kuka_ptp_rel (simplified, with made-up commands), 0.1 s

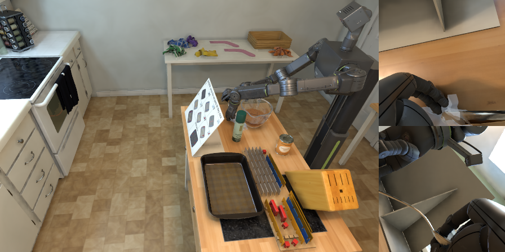R joints 33 15 -39 61 -31 12 39, 681 -56 981, 76 26 -60, 36 60 72, 0, tips 15 39 101, 18 44 103, 4 35 99, -8 38 48, -18 37 42. L joints 79 2 -122 32 -64 60 -110, 613 57 940, -41 -48 -78, -59 -51 62, 44, tips 13 -11 104, 20 -67 105, 5 -68 105, -8 -34 56, -18 -33 50. Torso joints 871. Base. Camera 827 1337 1894, 4 -76 -64, -100 -8 3

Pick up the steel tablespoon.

L: GRIP(61.4)
L: SET_middle({middle_x 0.0, middle_y 1.5, middle_z -0.4})
